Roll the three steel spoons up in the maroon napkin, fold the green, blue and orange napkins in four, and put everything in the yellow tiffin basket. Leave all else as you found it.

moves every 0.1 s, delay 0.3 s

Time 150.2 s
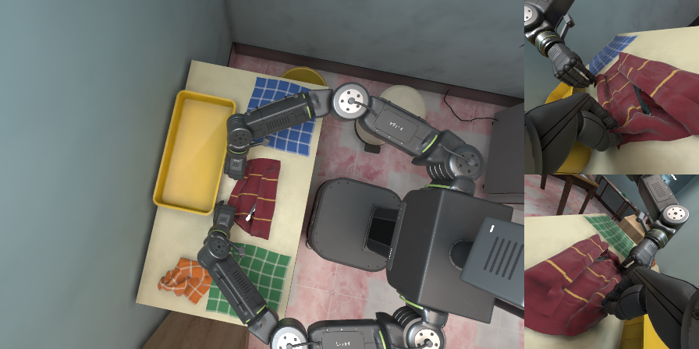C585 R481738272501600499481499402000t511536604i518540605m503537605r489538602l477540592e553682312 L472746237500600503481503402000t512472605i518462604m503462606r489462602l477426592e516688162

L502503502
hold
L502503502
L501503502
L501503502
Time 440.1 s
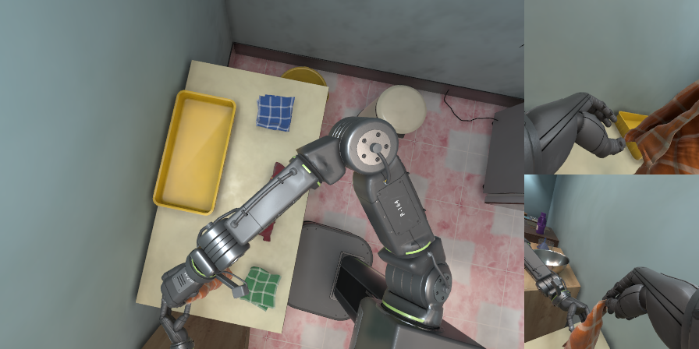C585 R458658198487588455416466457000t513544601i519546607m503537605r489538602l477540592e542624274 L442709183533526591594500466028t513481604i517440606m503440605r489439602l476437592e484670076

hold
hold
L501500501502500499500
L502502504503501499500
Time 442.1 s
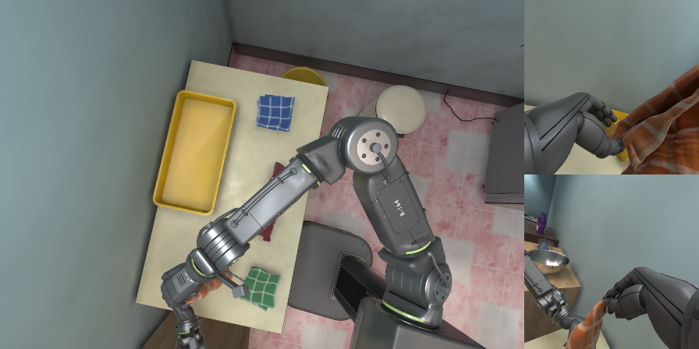C585 R458658198487588455416466457000t513544601i519546607m503537605r489538602l477540592e542624274 L445712195537514592593500463029t513481604i517440606m503440605r489439602l476437592e483679085

L500500500
L498500500
L497501500
L497501500
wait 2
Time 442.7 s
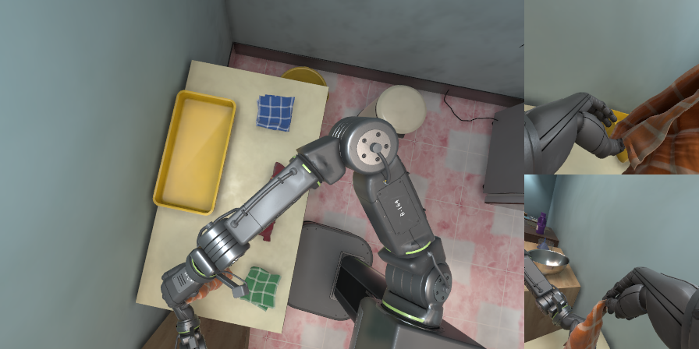C585 R458658198487588455416466457000t513544601i519546607m503537605r489538602l477540592e542624274 L445712195537514592593500463029t513481604i517440606m503440605r489439602l476437592e483679086

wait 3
Lt500495500i500506500m500505500r500504500l500505500
hold
Li500507500m500506500r500504500l500505500
Lt500496500i500506500m500506500r500504500l501505500
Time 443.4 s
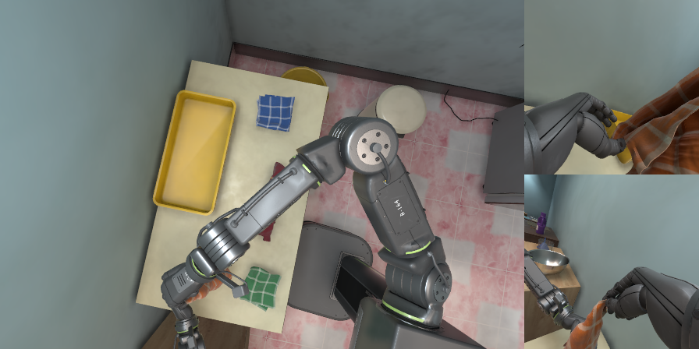C585 R458658198487588455416466457000t513544601i519546607m503537605r489538602l477540592e542624274 L444713195537514592593500463028t513481604i517440606m503440605r489439602l476438592e483679086

Li500506500m500506500r500504500l501506500
Lt499497500i500507499m500506499r500504500l500506500
Lt499496500i500507499m500506499r500504500l500505500
Lt500496500i500506500m500505500r500504500l500505500
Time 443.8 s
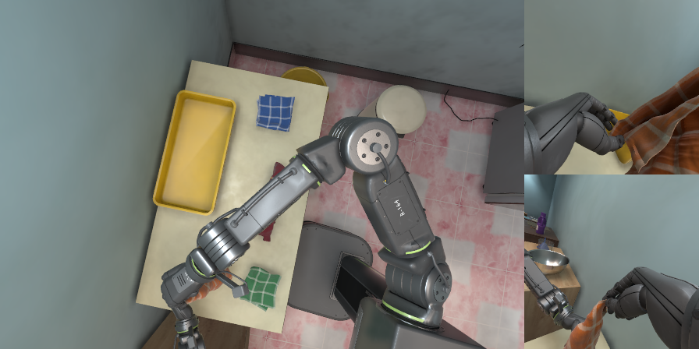C585 R458658198487588455416466457000t513544601i519546607m503537605r489538602l477540592e542624274 L444713195537514592593500463014t513476604i517449606m503448606r489445602l477445592e483679086

Lt500496500i500504500m500504500r500504500l500506500
Lt500496500m500504500r500504500l500505500
Lt500496500r500504500
Lt500495500i500504499m500505500r500504500l500505500
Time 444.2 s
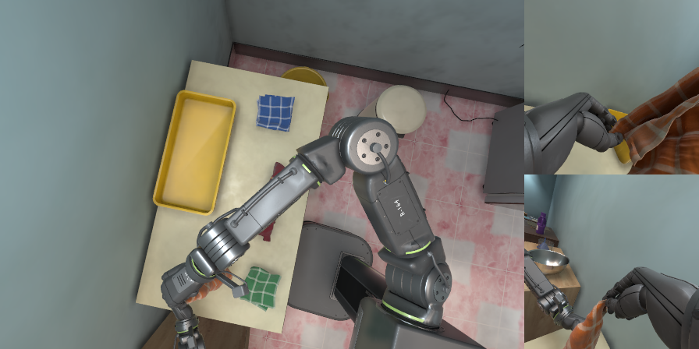C585 R458658198487588455416466457000t513544601i519546607m503537605r489538602l477540592e542624274 L444713195537514592593500463003t513471604i517456606m503455605r489450602l477452592e483679086

Lt500495500m500505500r500505500l500505500
Lt500493500r500505500
Lt501491497m501503498r500506500
Lt502478491i499512495m501507496r500505500
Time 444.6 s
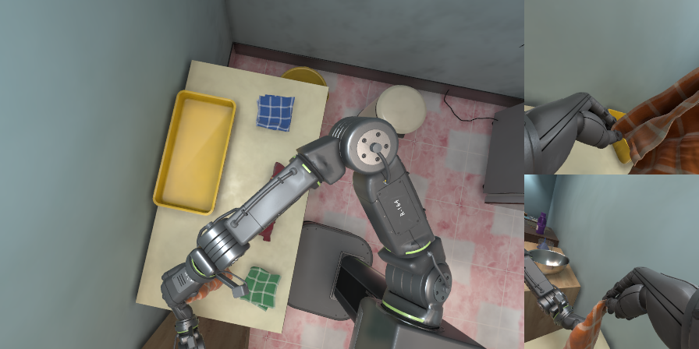C585 R458658198487588455416466457000t513544601i519546607m503537605r489538602l477540592e542624274 L444713195537514592593500463000t513469605i518457606m503458606r489455602l476457592e483679086

Lt504468485i498517492m502510495
Lt504467483i496518491m502511495
Lm503510495
hold
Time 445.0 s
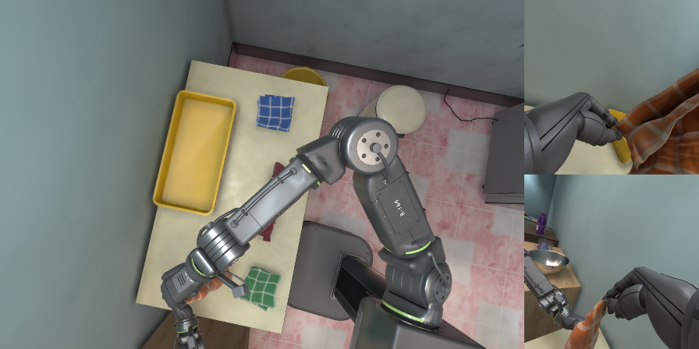C585 R458658198487588455416466457000t513544601i519546607m503537605r489538602l477540592e542624274 L444713195537514592593500463000t512466605i521459605m502460606r489461602l477460592e483679086

hold
Li497518491
hold
hold
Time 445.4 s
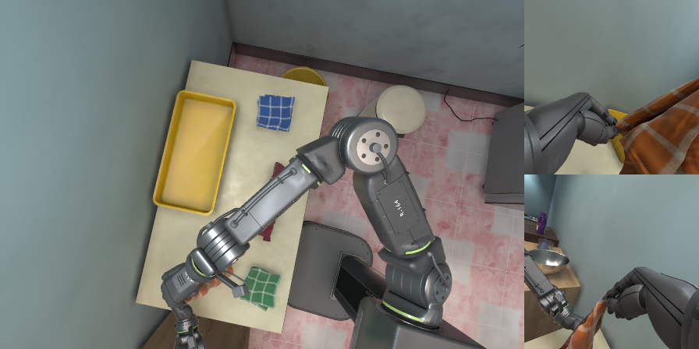C585 R458658198487588455416466457000t513544601i519546607m503537605r489538602l477540592e541624274 L444712195537514592593500463000t510460603i519458605m502461606r489462602l477460592e483679086

hold
hold
hold
hold
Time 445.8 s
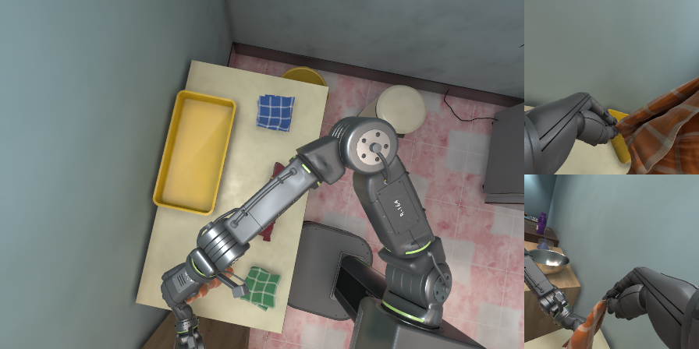C585 R458658198487588455416466457000t513544601i519546607m503537605r489538602l477540592e541624274 L444712195537514592593500463000t510460603i518458605m502461606r489462602l477460592e483679086

hold
hold
hold
hold
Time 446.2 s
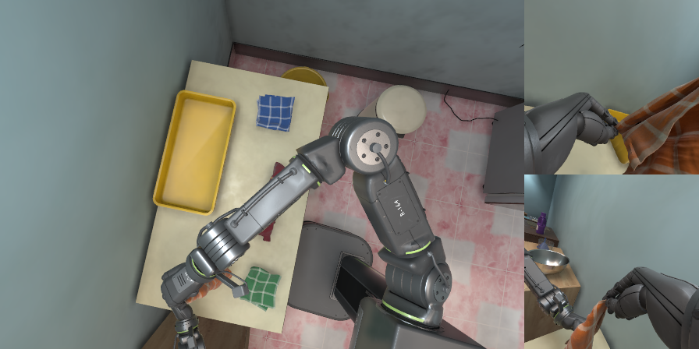C585 R458658198487588455416466457000t513544601i519546607m503537605r489538602l477540592e541624274 L444712195537514592593500463000t510460603i518458605m502461606r489462602l477460592e483679086

hold
hold
hold
hold
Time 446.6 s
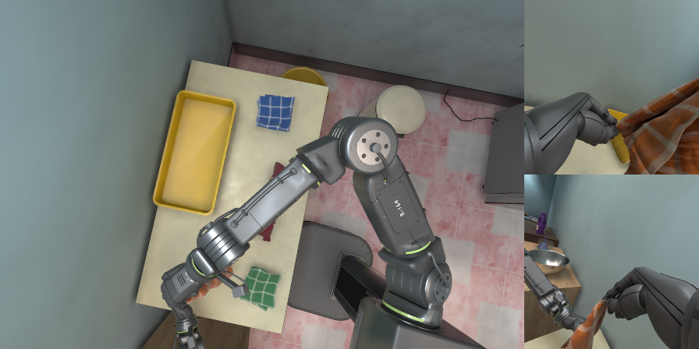C585 R458658198487588455416466457000t513544601i519546607m503537605r489538602l477540592e541624274 L444712195537514592593500463000t510460603i518458605m502461606r489462602l477460592e483679086

hold
hold
hold
hold
hold
